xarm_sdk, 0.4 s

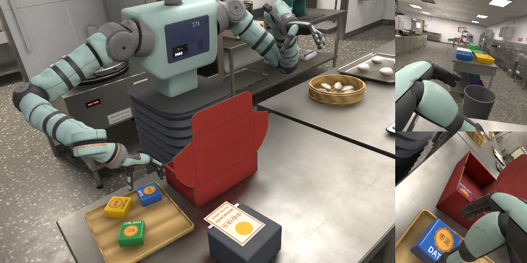R 332 -371 67, 1 7 -100, 22 97 7, 75, tips 13 -5 105, 18 83 105, 4 83 105. L 472 106 342, 43 -76 -49, -90 -37 -22, 81, tips 13 10 103, 18 -89 104, 3 -89 105. Base. Camera 988 -640 591, -71 50 -49, 62 78 -10
right.set_servo_cartesian([332.0, -370.8, 66.7, 176.1, -0.3, 167.3])
right.set_gripper_position(795)
right.move_thumb(12.9, -4.9, 104.9)
right.move_index(17.6, 83.2, 105.5)
right.move_middle(3.6, 82.9, 105.4)
left.set_servo_cartesian([472.2, 105.7, 341.8, -155.8, -57.3, -88.8])
left.set_gripper_position(850)
left.move_thumb(12.7, 10.3, 103.3)
left.move_index(17.8, -89.0, 104.3)
left.move_middle(3.4, -89.5, 105.3)
base.move(0.0, 0.0, 0.0)

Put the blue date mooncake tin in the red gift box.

right.set_servo_cartesian([332.3, -370.8, 36.9, 176.1, -0.3, 167.3])
right.set_gripper_position(690)
right.move_thumb(13.0, 2.3, 106.2)
right.move_index(17.6, 77.6, 106.7)
right.move_middle(3.6, 79.9, 105.4)
